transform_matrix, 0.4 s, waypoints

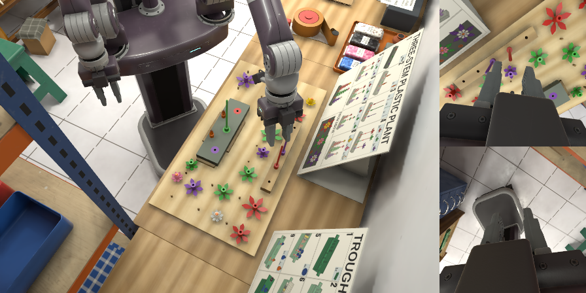R 271 -239 134, 14 -3 -99, -19 -98 0, 32. L 604 106 163, 25 -4 -97, -12 -99 0, 32. Camera 937 -208 873, -46 21 -87, 43 90 -1
right matrix: 0.972 -0.187 0.141 0.271 -0.185 -0.982 -0.029 -0.239 0.144 0.002 -0.990 0.134; gripper: 0.032
left matrix: 0.960 -0.124 0.251 0.604 -0.118 -0.992 -0.035 0.106 0.253 0.004 -0.967 0.163; gripper: 0.032

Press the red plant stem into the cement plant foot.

left matrix: 0.954 -0.148 0.262 0.613 -0.143 -0.989 -0.037 0.111 0.265 -0.002 -0.964 0.132
